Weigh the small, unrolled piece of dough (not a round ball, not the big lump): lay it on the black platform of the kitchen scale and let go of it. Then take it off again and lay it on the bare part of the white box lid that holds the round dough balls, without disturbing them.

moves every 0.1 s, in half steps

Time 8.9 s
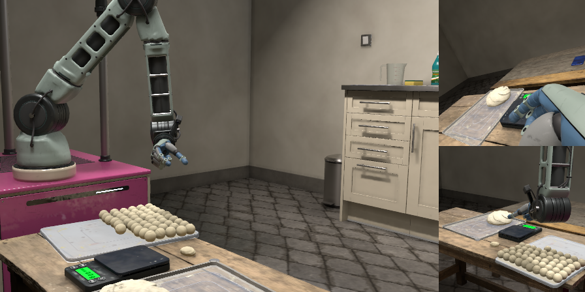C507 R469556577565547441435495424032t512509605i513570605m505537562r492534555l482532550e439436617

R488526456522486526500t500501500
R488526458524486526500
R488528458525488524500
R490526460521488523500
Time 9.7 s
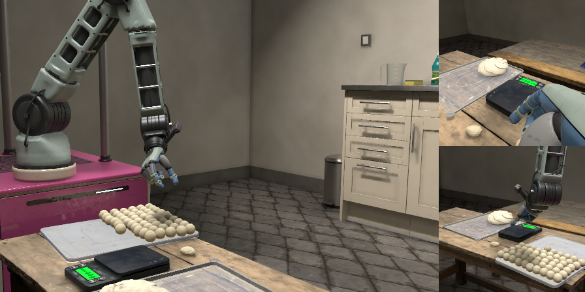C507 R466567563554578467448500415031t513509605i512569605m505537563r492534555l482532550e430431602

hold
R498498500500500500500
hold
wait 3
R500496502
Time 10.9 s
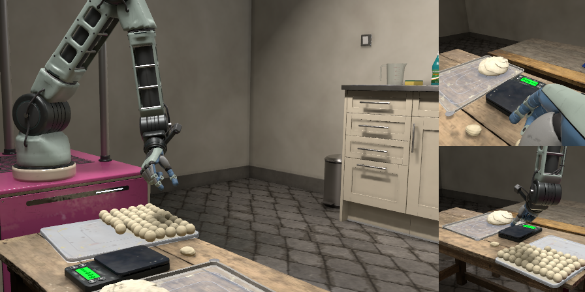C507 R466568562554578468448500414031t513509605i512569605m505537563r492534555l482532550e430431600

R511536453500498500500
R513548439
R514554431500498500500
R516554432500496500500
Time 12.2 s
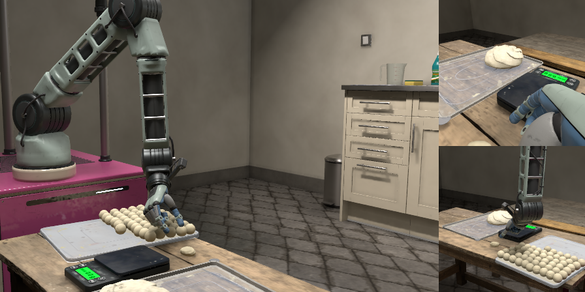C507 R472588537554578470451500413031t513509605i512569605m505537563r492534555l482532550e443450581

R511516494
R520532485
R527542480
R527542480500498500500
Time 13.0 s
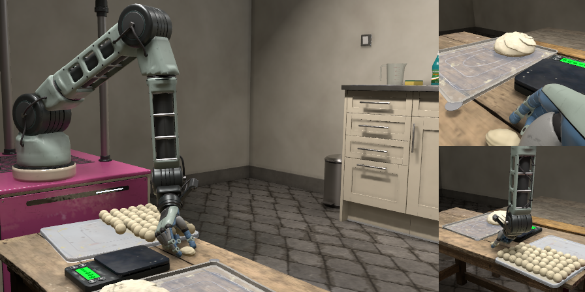C507 R480601532554578470451500413031t513509605i512569605m505537563r492534555l482532550e451463576

hold
hold
Rt500508500i500491500
Rt500512500i500488500
Ri500488500
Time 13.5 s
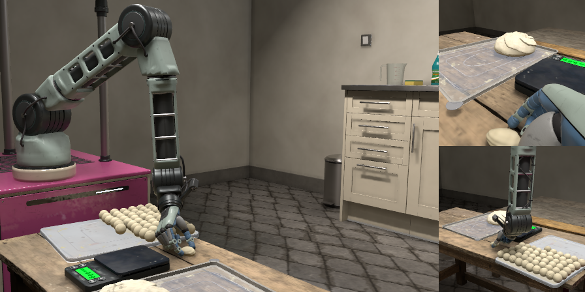C507 R480601532555578470451500413019t513517605i512561605m505537563r492534555l482532550e451463576

Rt500509500i500494500
Rt500503500i500495500
Rt500504500
Rt500501499m500500499
Rt500502499i500497499r500500499
Ri500497499m500500498l500501499
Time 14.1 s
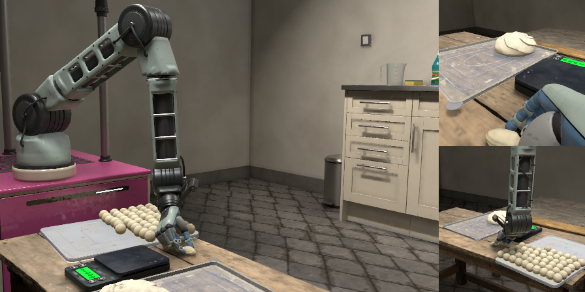C507 R480601532555578470451500413011t513522604i513555605m505537562r492534555l482533550e451463576

hold
R500490500
R498476500i500498500
R498462500
R500454502
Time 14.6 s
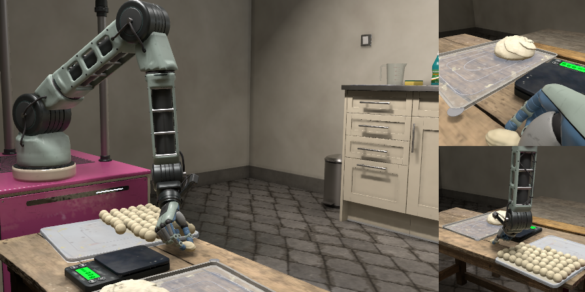C507 R480596532555578470452500413011t513522604i513554605m505537561r492534554l482533549e449459577

R500456502
R500466500
R500480500
R498490502
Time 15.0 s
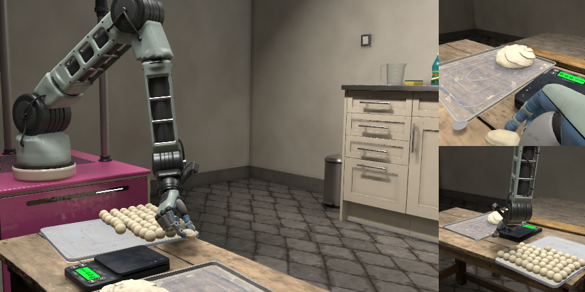C507 R480590532555578470452500413010t513522604i513554605m505537561r492534554l482533549e445453580

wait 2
R500498500
hold
R496496499
R485488490500502500500
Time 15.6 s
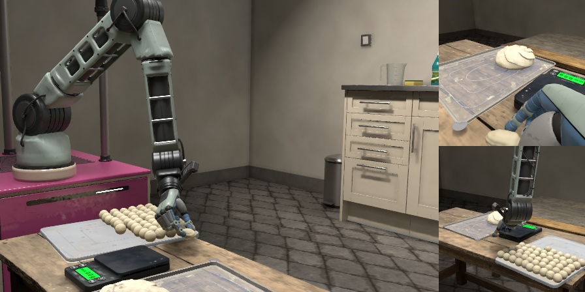C507 R480589532554578470452500413010t513522604i513554605m505537561r492534554l482533549e445452580

R471478477
R449472462500504500500
R432470451500506500500
R423478444500506500500
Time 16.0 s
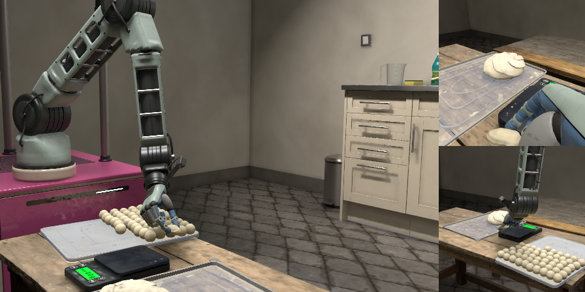C507 R470584524553578468449500414010t513522604i513554605m505537561r492534554l482533549e438447576

R422490442500506500500e460490454
R424502442500506502500e465500448
R433512450500506502500
R451526464
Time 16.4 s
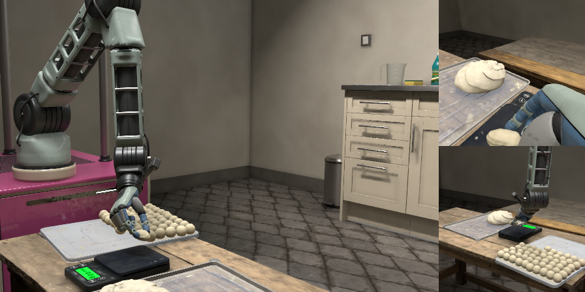C507 R454585512551579466445500416010t513523604i513554605m505537561r492534554l482533549e431447566

R469538479
R483538489
R494530497
R500514500
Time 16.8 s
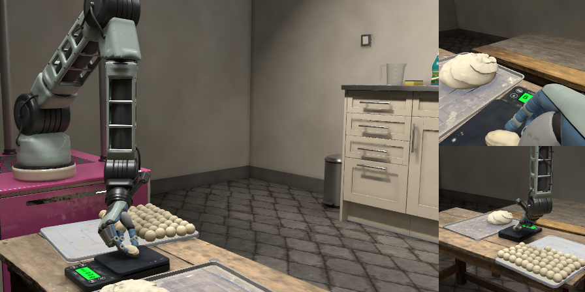C507 R450592509551579466445500417010t513523604i513554605m505537561r492534554l482533549e433454560

hold
R500498500
hold
Rt500501500
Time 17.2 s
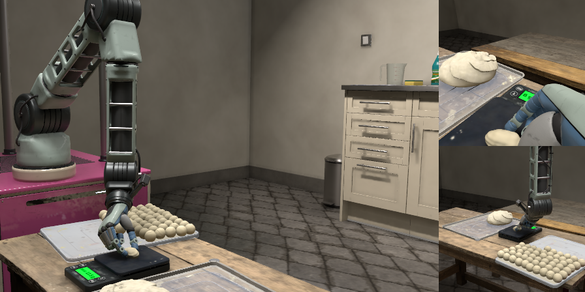C507 R450593509551579466445500417010t513523604i513554605m505537561r492534554l482533549e433455559

Rt500498500i500503500
Rt500492500i500509500m500500501r500500501l501500501
Rt500489500i500513500
Rt500490500i500512500m500500502
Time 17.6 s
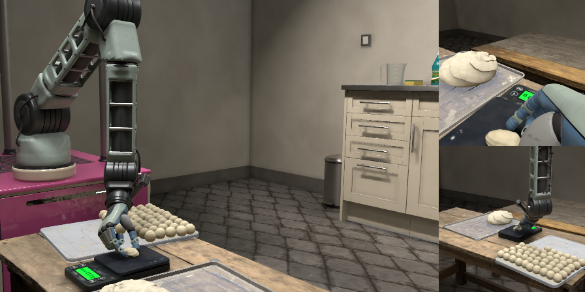C507 R450593509551579466445500417020t512517604i513561605m505537561r492534555l482533550e433455559

Ri500507500
hold
hold
R497494504
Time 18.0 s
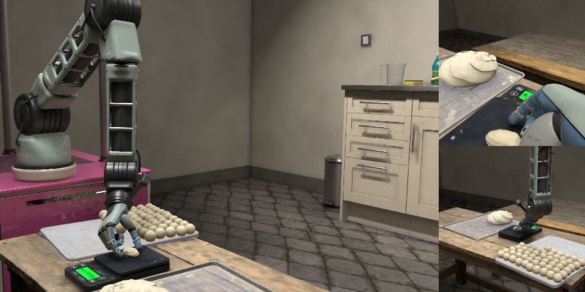C507 R450593509551579466445500417029t512511604i513568605m505537563r492534555l482533550e433455559

R491480509
R482464515
R472452524
R470446528
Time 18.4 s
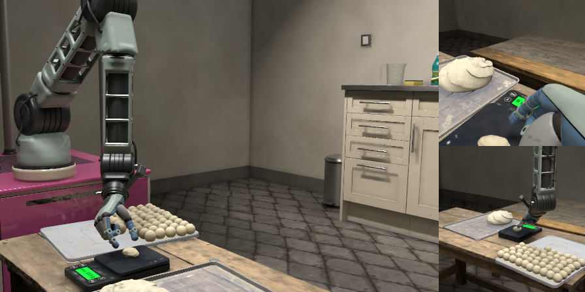C507 R446587512551579466445500417029t512511604i513568605m505537563r492534555l482533550e429448563

R474456524
R481472517
R490486511
R497494504
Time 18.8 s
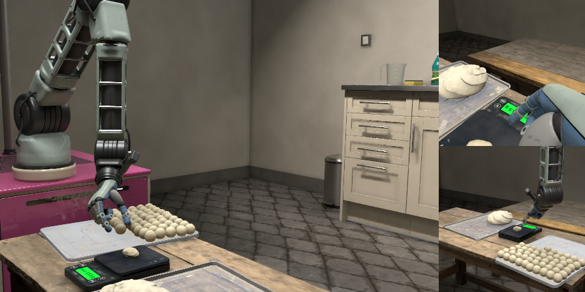C507 R442580516551579466445500417029t512511604i513568605m505537563r492534555l482533550e425442567

hold
hold
R510516489
R519536479
R526544476
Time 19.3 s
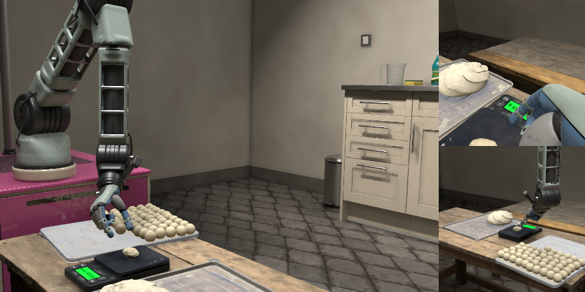C507 R444584513551579466445500417029t512511604i513568605m505537563r492534555l482533550e428446564

R526542478
R523536483
R516528488
R509514493
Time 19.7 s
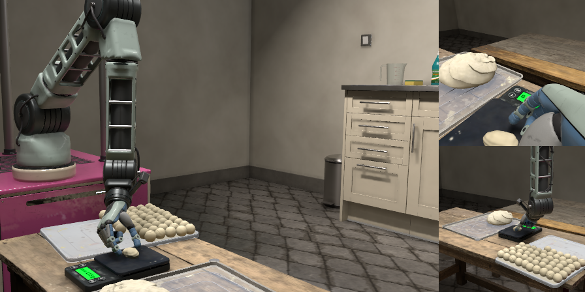C507 R449593509551579466445500417029t512511604i513568605m505537563r492534555l482533550e433454560

hold
hold
hold
Rt500509500i500492500
Rt500513500i500488500
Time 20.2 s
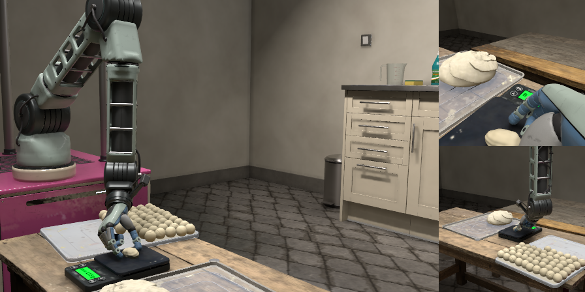C507 R450593509551579466445500417027t512512604i513567605m505537563r492534555l482533550e433455560

Rt500512500i500488500
Rt500502500i500498499
Rt500499500i500498499m500500499
Rt500501500i500496500
